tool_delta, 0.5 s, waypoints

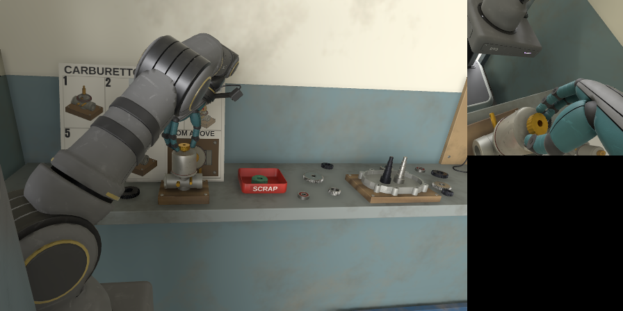R -103 241 667, 0 100 0, -82 0 -58, 31, tips 13 18 104, 20 61 105, 6 61 105. Base. Camera 376, 2 36 93, 100 -6 0

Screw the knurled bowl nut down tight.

R500500499500500499483t500510500i500490500m500490500 B500500500
